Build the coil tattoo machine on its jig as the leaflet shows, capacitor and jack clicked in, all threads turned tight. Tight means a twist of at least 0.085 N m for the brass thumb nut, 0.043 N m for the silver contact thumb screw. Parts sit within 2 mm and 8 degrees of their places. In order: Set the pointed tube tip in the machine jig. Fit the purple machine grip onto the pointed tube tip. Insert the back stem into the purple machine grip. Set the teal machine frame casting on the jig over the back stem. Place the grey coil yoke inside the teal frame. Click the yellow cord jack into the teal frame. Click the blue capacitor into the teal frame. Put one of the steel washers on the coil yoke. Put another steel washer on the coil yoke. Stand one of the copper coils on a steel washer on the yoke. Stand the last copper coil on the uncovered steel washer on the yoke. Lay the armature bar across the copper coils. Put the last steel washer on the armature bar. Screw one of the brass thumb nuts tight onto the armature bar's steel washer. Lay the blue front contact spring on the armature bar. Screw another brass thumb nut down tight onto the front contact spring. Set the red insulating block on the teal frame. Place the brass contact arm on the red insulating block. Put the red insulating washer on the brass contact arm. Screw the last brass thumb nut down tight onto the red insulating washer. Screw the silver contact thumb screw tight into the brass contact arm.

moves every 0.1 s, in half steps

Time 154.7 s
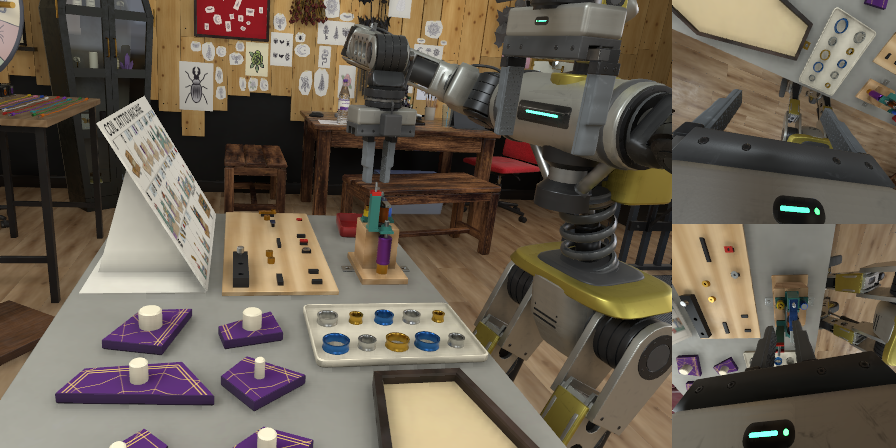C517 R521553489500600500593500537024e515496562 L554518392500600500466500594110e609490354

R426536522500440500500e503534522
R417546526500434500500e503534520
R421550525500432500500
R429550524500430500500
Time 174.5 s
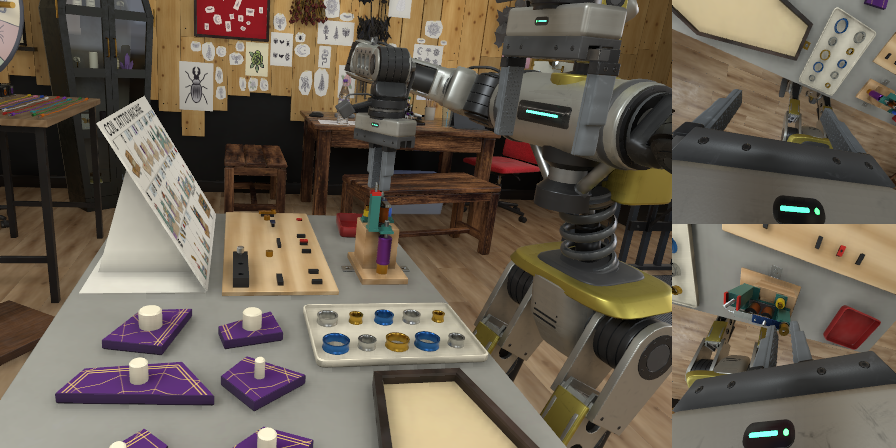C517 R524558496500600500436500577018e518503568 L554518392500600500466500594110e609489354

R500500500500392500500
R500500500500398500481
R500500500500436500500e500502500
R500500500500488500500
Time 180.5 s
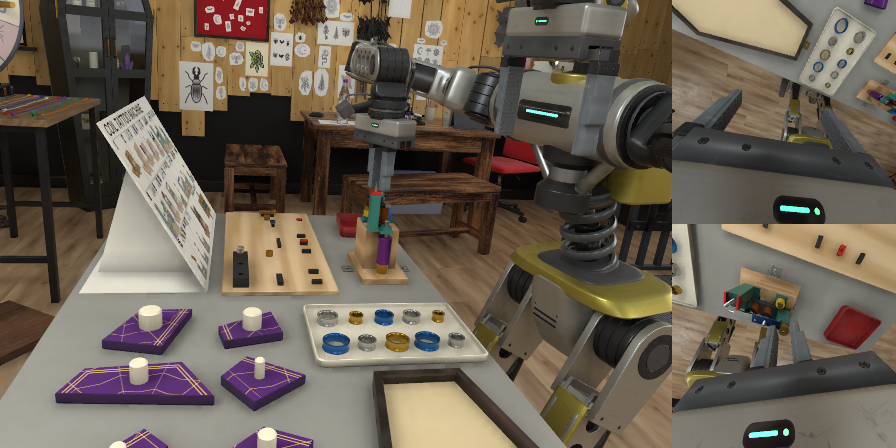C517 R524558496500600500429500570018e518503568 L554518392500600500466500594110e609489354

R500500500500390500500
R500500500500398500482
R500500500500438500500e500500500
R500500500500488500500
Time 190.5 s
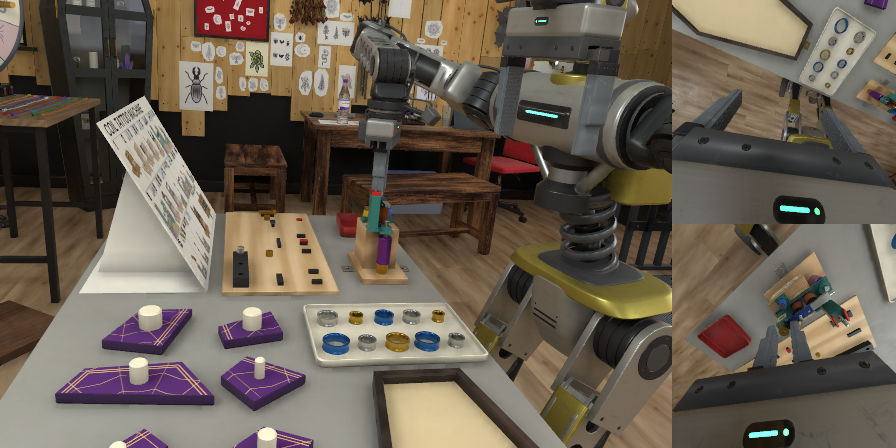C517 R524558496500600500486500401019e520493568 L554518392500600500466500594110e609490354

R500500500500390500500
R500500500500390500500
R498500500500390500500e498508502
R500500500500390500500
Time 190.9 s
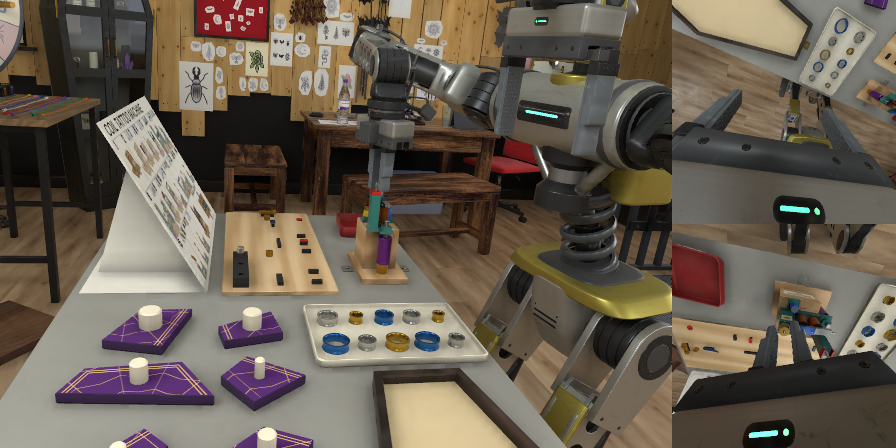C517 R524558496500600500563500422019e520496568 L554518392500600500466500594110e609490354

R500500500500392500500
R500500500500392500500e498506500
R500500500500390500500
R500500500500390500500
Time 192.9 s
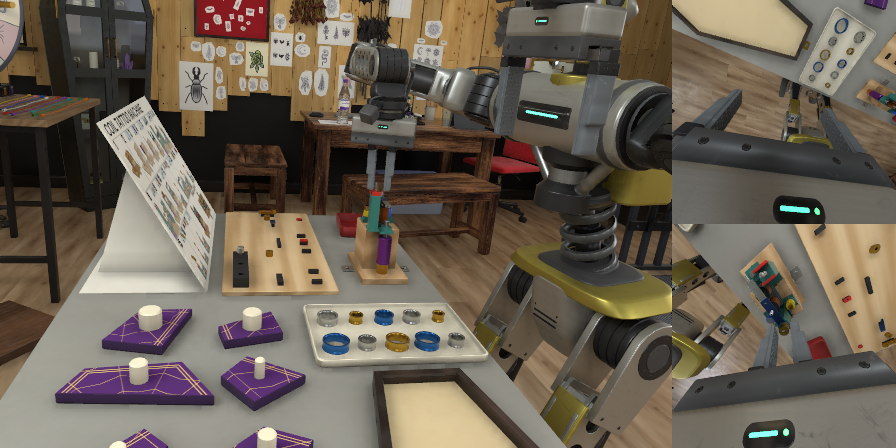C517 R524558496500600500402500519019e517504568 L554518392500600500466500594110e609490354

hold
R500500500500500500492
hold
R500500500500500500495
hold
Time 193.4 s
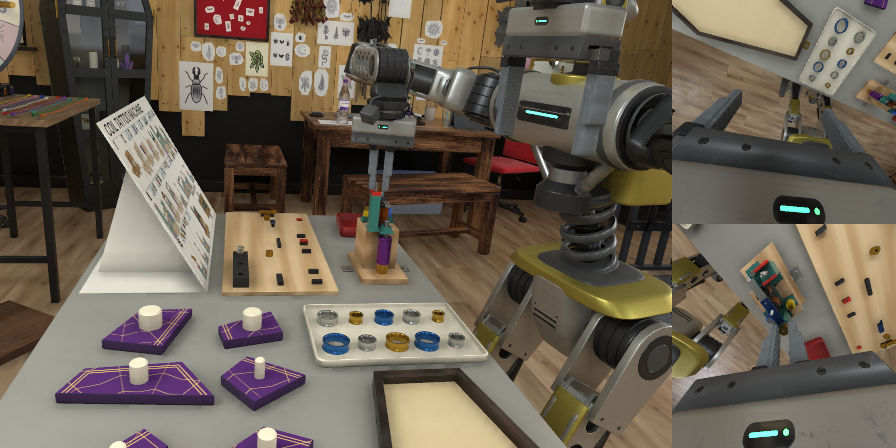C517 R524558496500600500402500518013e517504568 L554518392500600500466500594110e609490354

R500500500500508500495
R500500500500546500500
R500500500500588500500
R500500500500608500500e502490502
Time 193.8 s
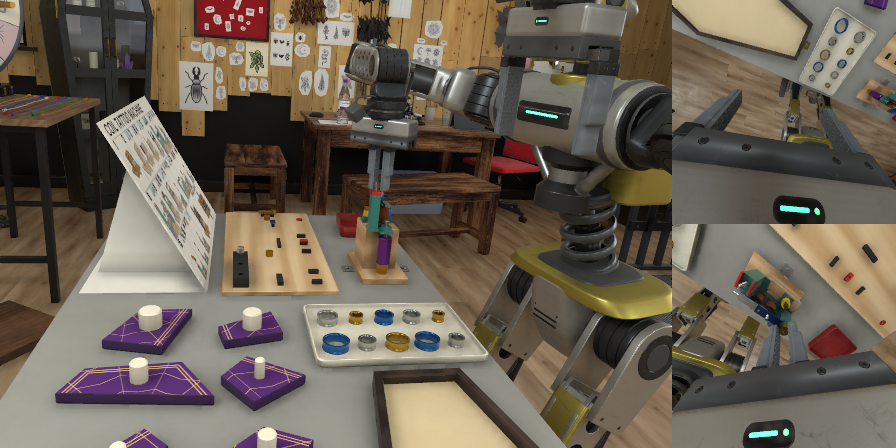C517 R524558496500600500419500558013e518504568 L554518392500600500466500594110e609490354

R500500500500610500500
R500500500500610500500
R500500500500612500500
R500500500500612500500e504488499
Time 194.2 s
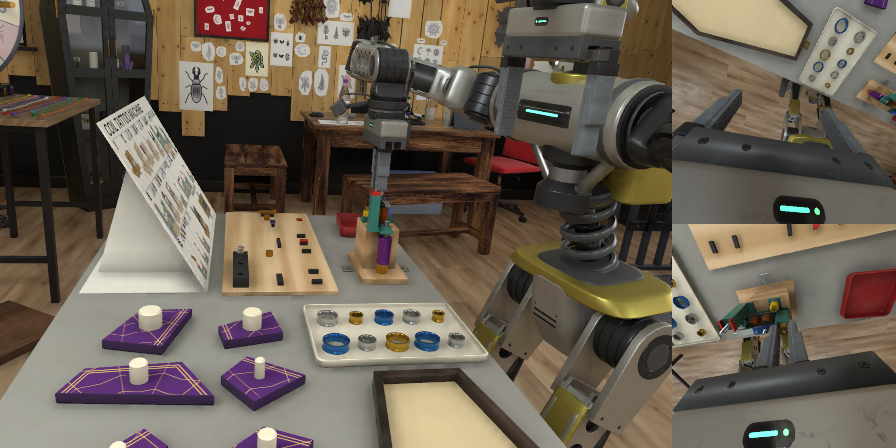C517 R524558496500600500488500599013e518503569 L554518392500600500466500594110e609489354

R500500500500612500500
R500500500502612500500
R500500500500612500500
R500500500500610500500e502490500
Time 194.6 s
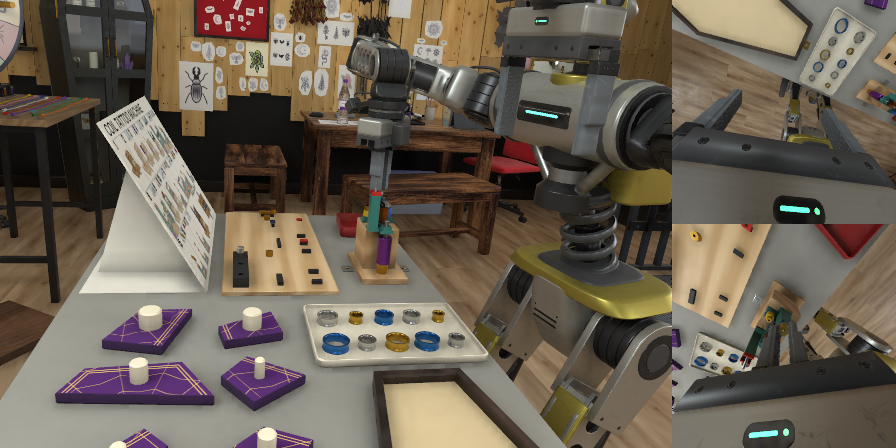C517 R524558496500600500557500582013e518501568 L554518392500600500466500594110e609490354

R500500500500610500500
R500500500500612500500e504488499
R500500500500612500500
R500500500500612500500
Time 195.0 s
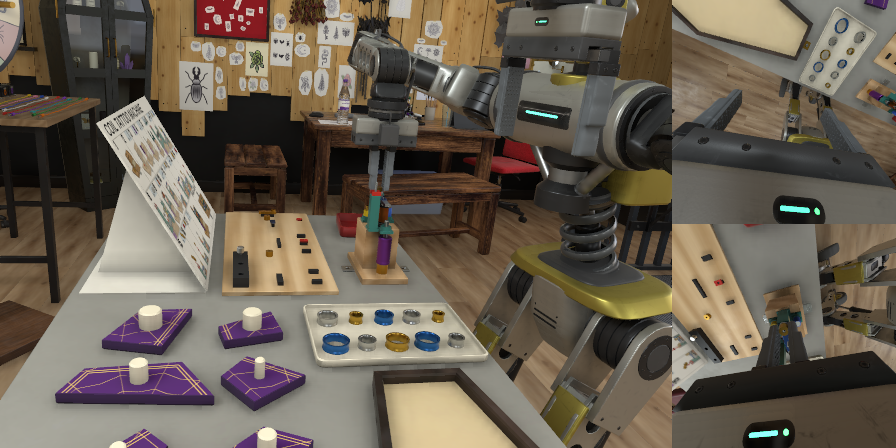C517 R524558496500600500599500514013e519498568 L554518392500600500466500594110e609490354

R500500500500612500500e502488498
R500500500500612500500
R500500500500610500500
R500500500500610498500e504490497
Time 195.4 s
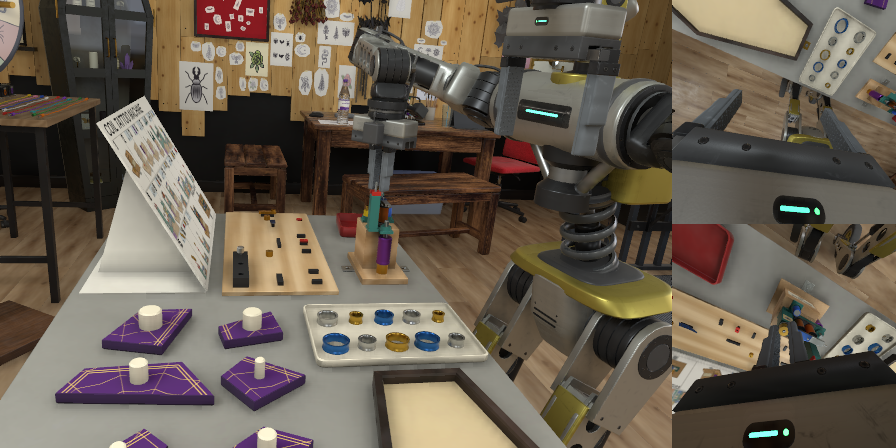C517 R524558496500600500571500429013e519497568 L554518392500600500466500594110e609489354

R500500500500612498500
R500500500500612500500
R500500500502612500500e502488498
R500500500502612500500
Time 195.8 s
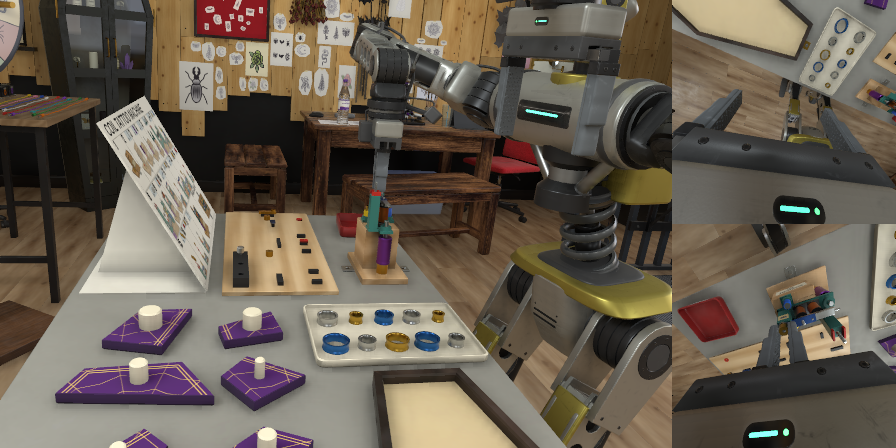C517 R524558496500600500506500400012e520494568 L554518392500600500466500594110e609489354

R500500500500604500500
R500500500500566500500
hold
hold
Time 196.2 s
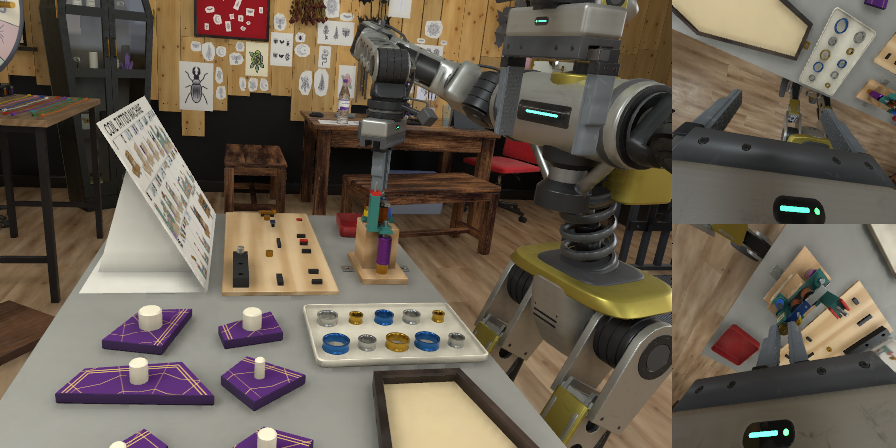C517 R524558496500600500457500409012e520493568 L554518392500600500466500594110e609489354

R500500500500502500500
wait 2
R500500500500500500510
R500500500500500500506
hold
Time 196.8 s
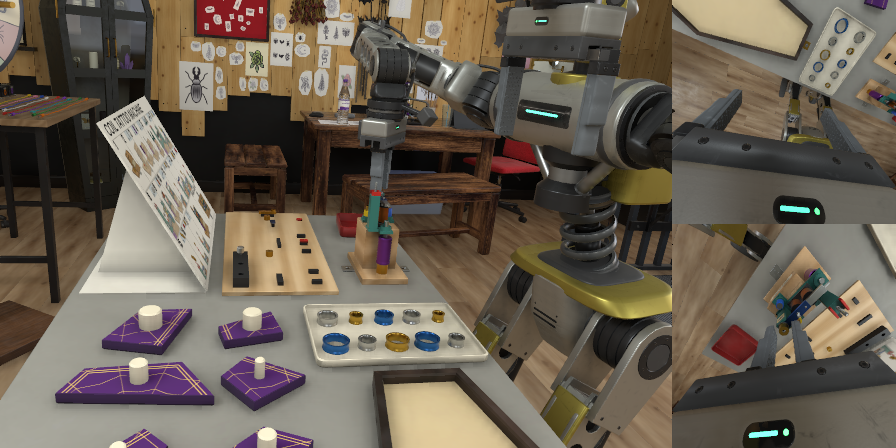C517 R524558496500600500457500410022e520493568 L554518392500600500466500594110e609489354

hold
hold
hold
R494476503500486500500
R489456508500470500500
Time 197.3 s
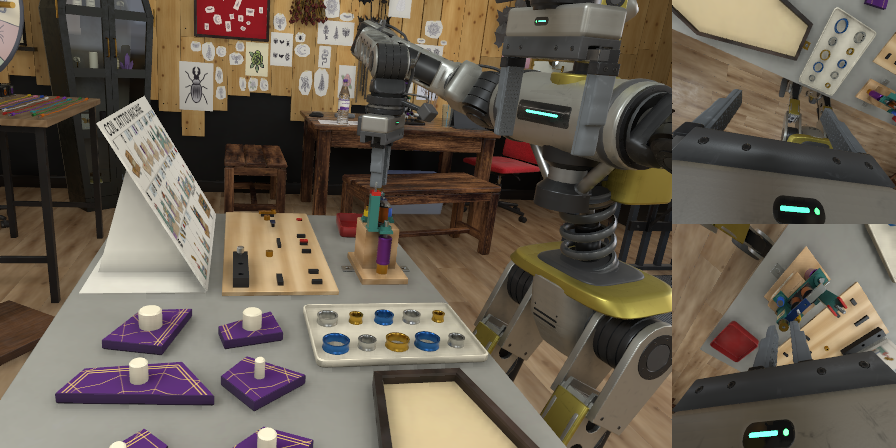C517 R523555497500600500464500407018e521493568 L554518392500600500466500594110e609489354

R480468515498458500500e517496520
R471494524500448500503
R457516536500440500500
R444532546500434500500
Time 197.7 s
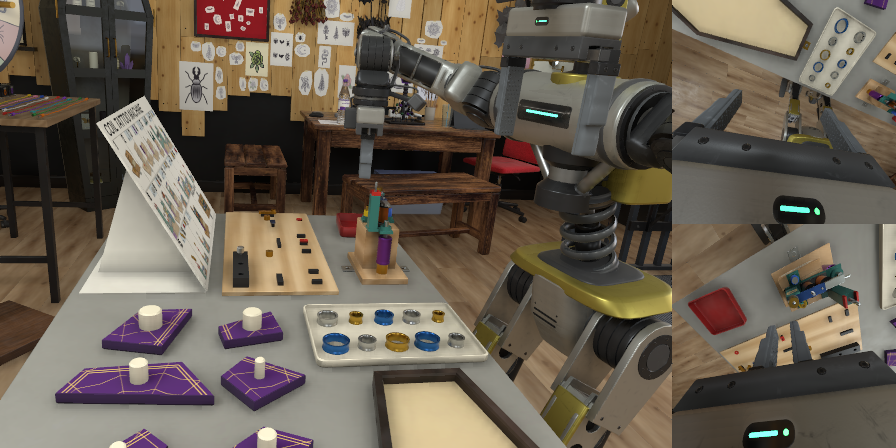C517 R515555503500600500503500400018e524496574 L554518392500600500466500594110e609489354

R437538553500430500500
R433540556500428502500
R431542556500426502500
R431542556500424502500
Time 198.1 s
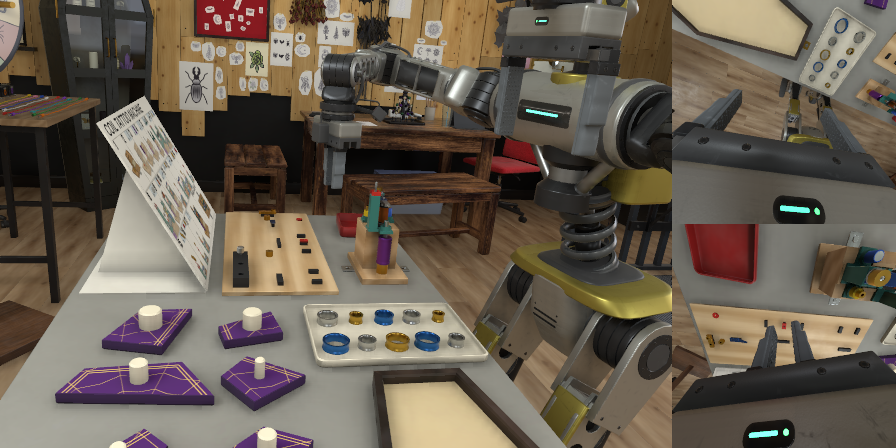C517 R501563515500600500554500416021e528504581 L554518392500600500466500594110e609489354

R431540556500424500500
R431540556500424500500e510512511
R431540556500424502500e505508505
R431538556500424502500e500512502
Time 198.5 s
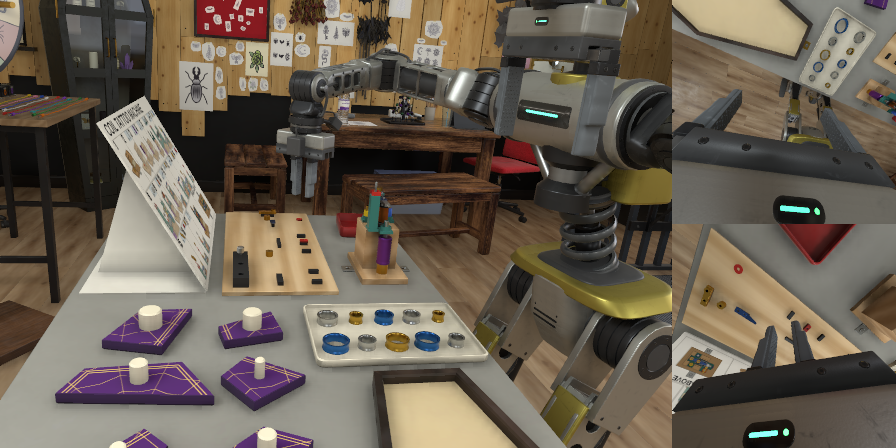C517 R486572527500600500590500457021e530508583 L554518392500600500466500594110e609489354

R431540556500426502500e493510495
R435538553500428502500
R449530541500440502500
R465524527500452500500
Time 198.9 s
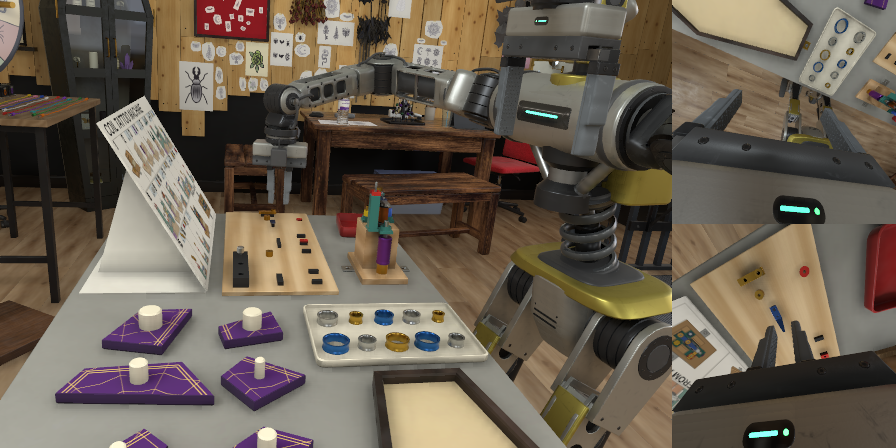C517 R474580537500600500600500503021e529510582 L554518392500600500466500594110e609490354

R480520515500468500500
R489520508500482502500
R496514503500490502500
R498508500500494500500
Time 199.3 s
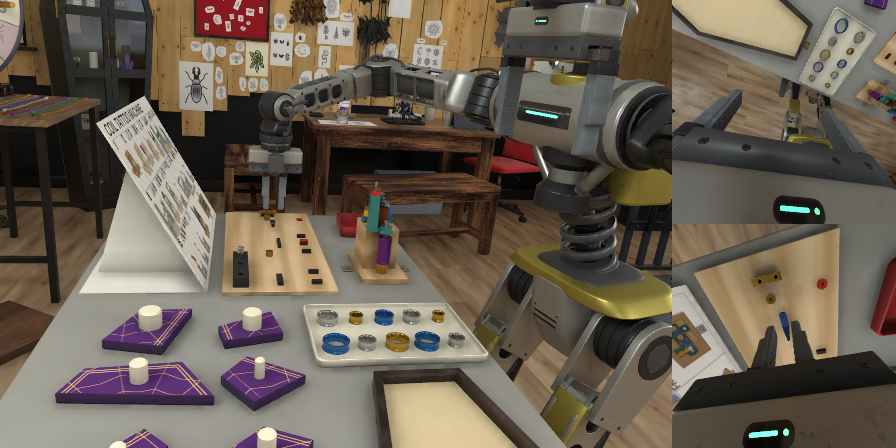C517 R471583539500600500599500517021e527511581 L554518392500600500466500594110e609490354

R500504500500496500500
hold
hold
hold
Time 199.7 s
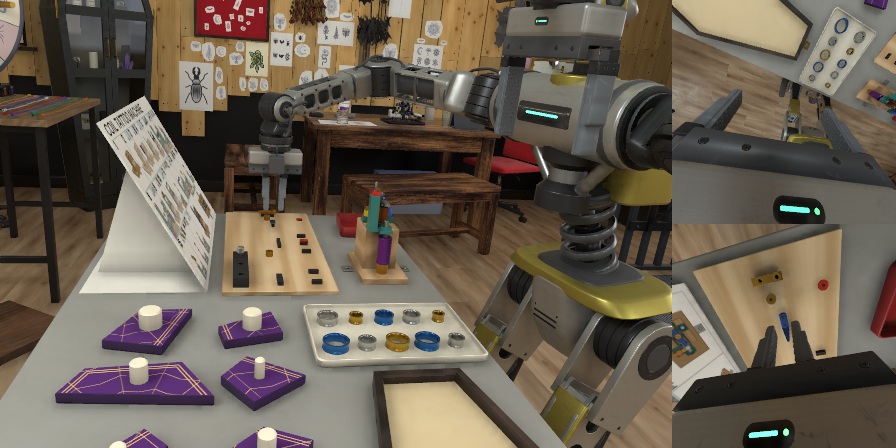C517 R471584539500600500598500518021e527511581 L554518392500600500466500594110e609490354

R500516500
R500530500500502500500
R500534500
R500530500
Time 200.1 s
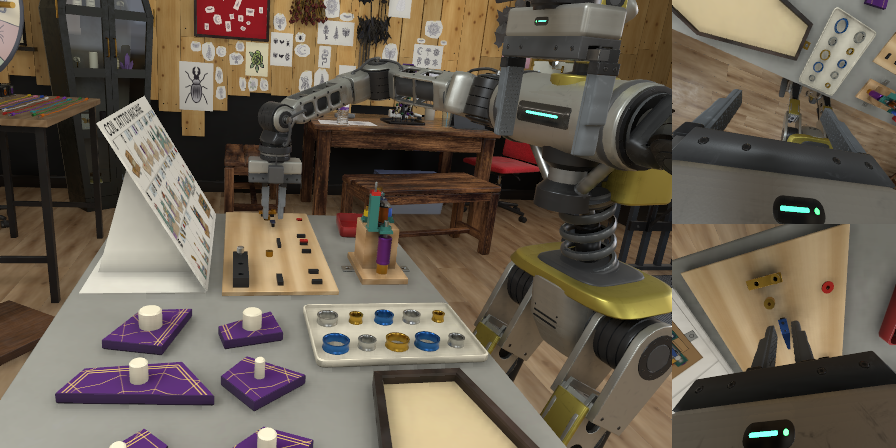C517 R471589539500600500599500517021e526513581 L554518392500600500466500594110e609490354

R500518500
hold
hold
R500498500500500500479
hold
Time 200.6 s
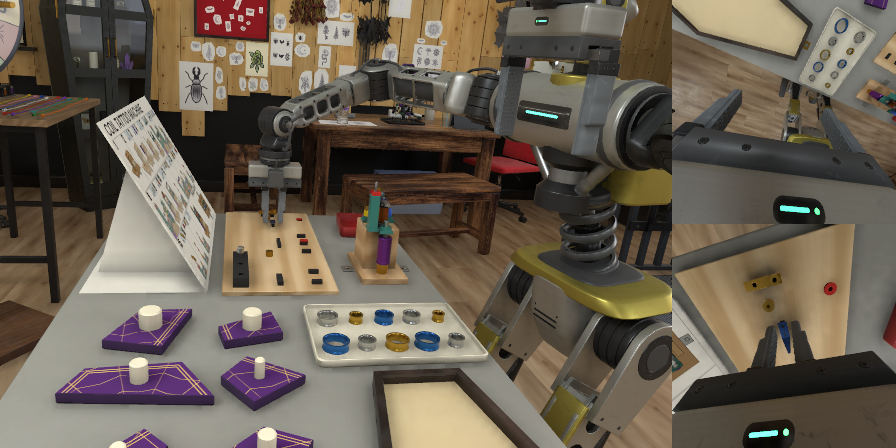C517 R471591539500600500599500517011e526513580 L554518392500600500466500594110e609490354

hold
hold
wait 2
R502470498
R505438493
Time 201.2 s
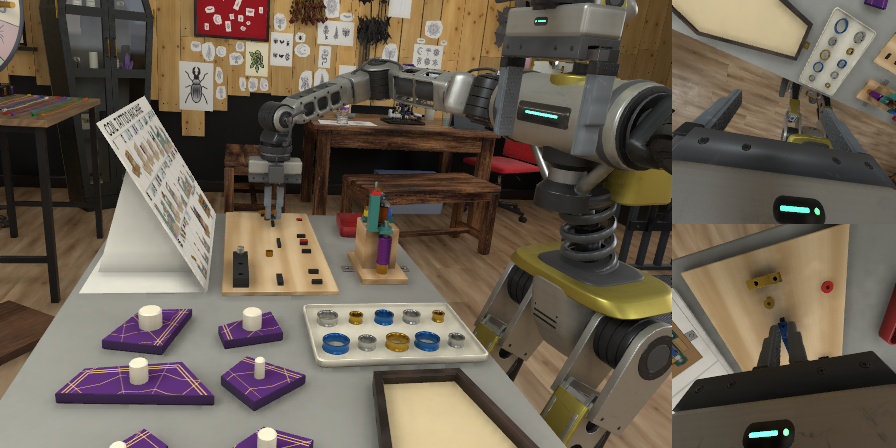C517 R471586539500600500598500517011e527513581 L554518392500600500466500594110e609490354

R519416479
R538414465e516474512
R555426448
R568444436
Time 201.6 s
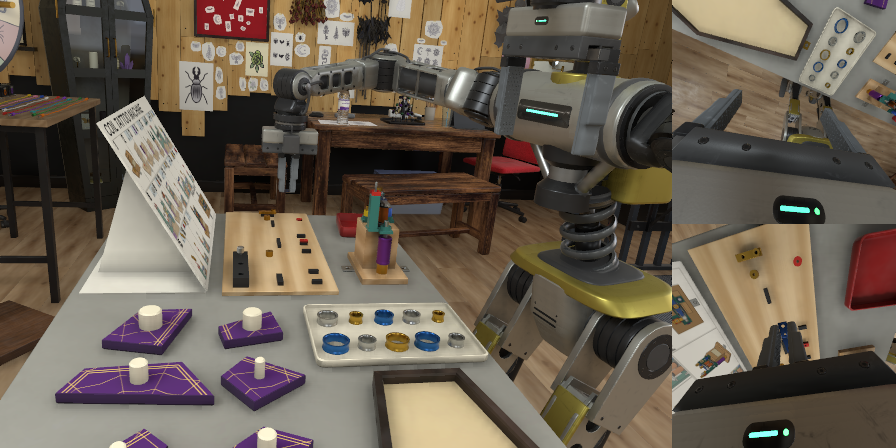C517 R481570530499600500599501517011e529508583 L554518392500600500466500594110e609489354

R575460429500498498500
R579468427
R580470424
R578470425e478472473
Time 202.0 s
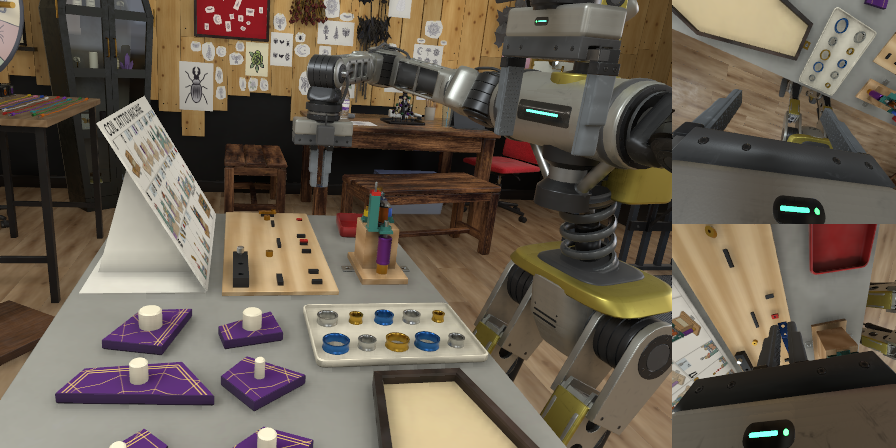C517 R496563516500600500598500518011e528505581 L554518392500600500466500594110e609489354

R578470425e475466465
R578470425e472462459
R578470425
R577470427
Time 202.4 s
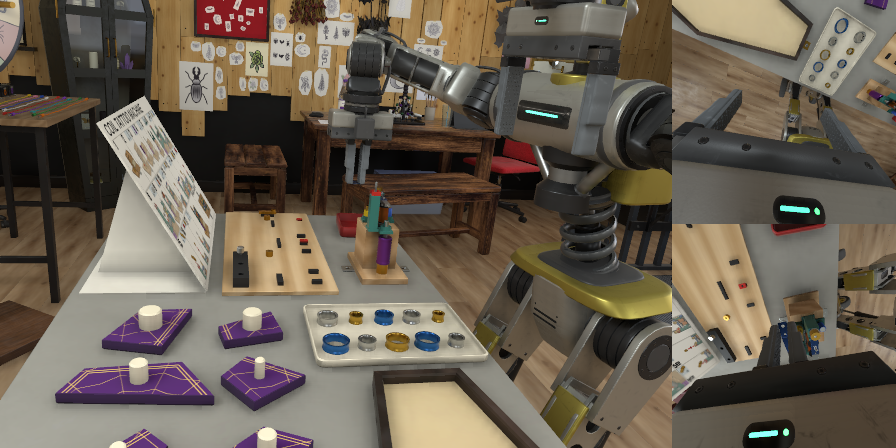C517 R515556498500600500598500518011e522497571 L554518392500600500466500594110e609489354

R568476436
R555484448
R534500467
R516512484
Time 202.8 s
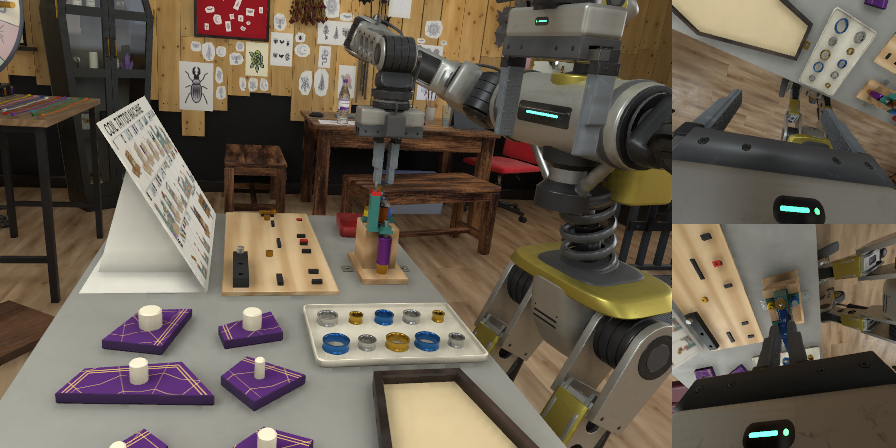C517 R525554489500600500598500518011e516491560 L554518392500600500466500594110e609489354

R503514495
R500510500
hold
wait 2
R498502500
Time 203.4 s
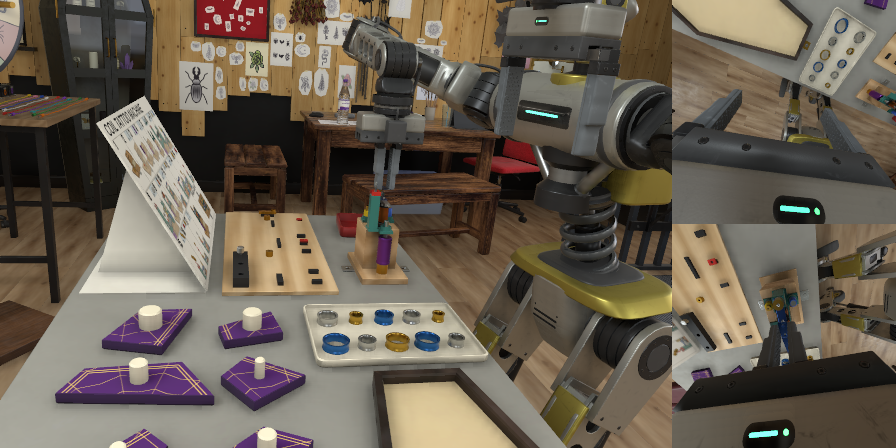C517 R525556488500600500598500518011e516492560 L554518392500600500466500594110e609490354

R498508498500502500500
R500512498500504500500
R500512498500504500500
R500512500
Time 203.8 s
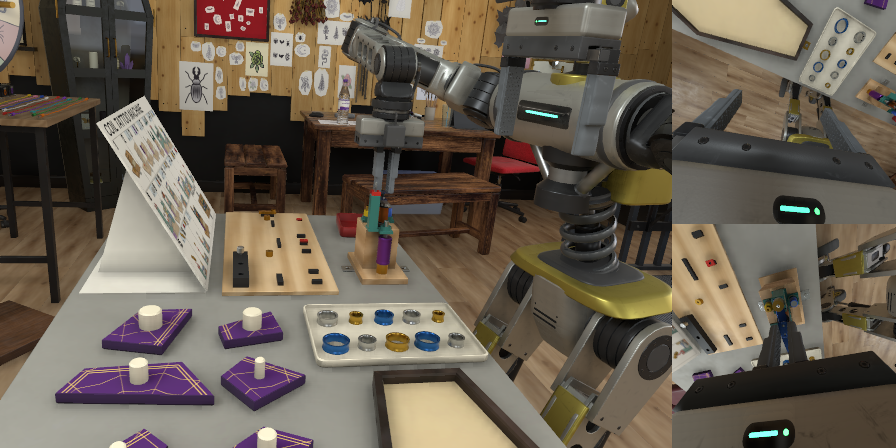C517 R525557488500600500599500516011e515493559 L554518392500600500466500594110e609490354

R500512500
R500510500
R500508500
hold
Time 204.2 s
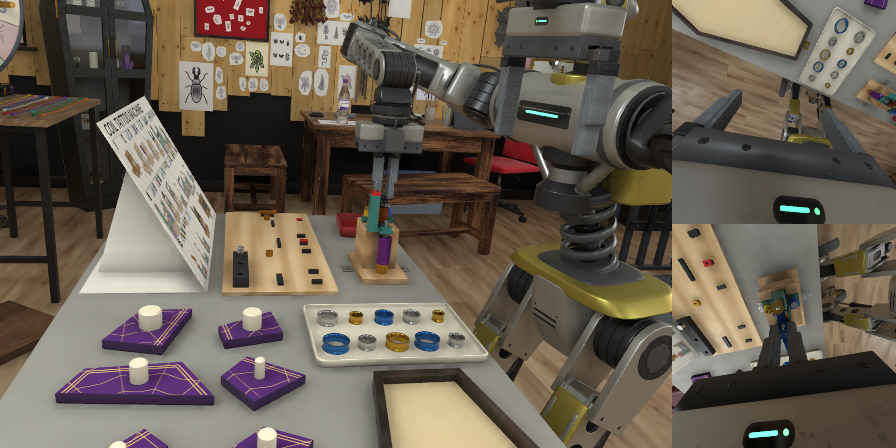C517 R525560488500600500599500516011e515494559 L554518392500600500466500594110e609490354

hold
R500500500500500500510
R500500500500500500504
hold
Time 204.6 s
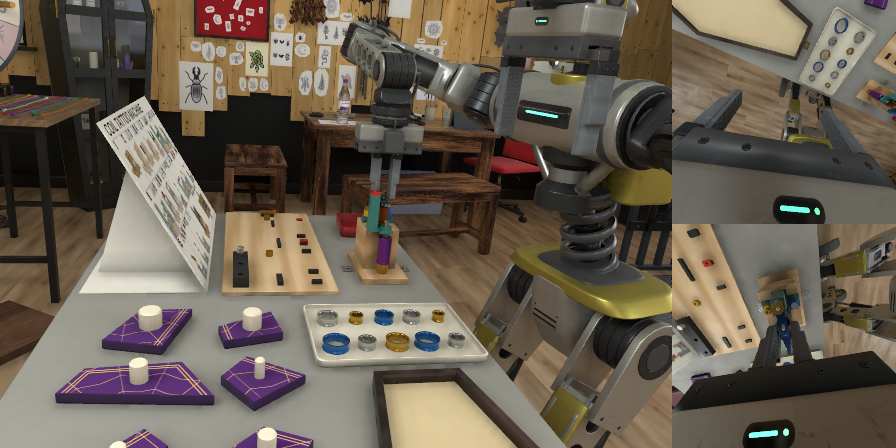C517 R525560488500600500599500516015e515494559 L554518392500600500466500594110e609490354

hold
hold
hold
R498478500500496500500e506484503
R496460501500492500500
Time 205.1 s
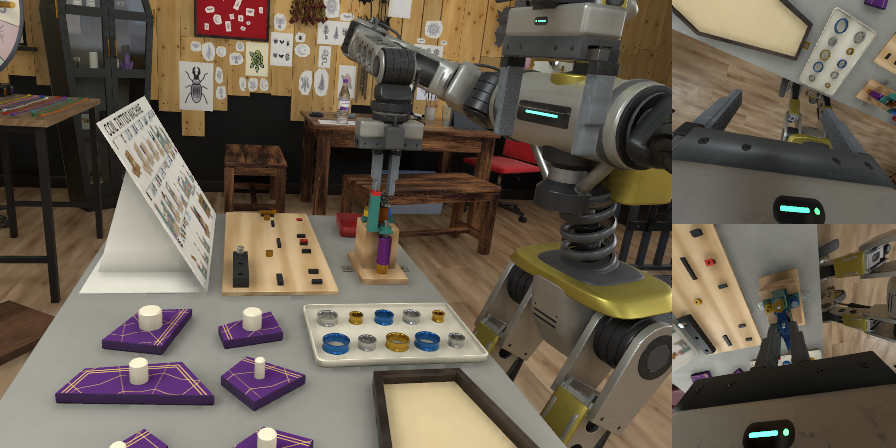C517 R525557488500600500598500518015e515493559 L554518392500600500466500594110e609489354

R486462502500484500500
R472478502500476500507
R460502503500470500500
R454522502500468500500
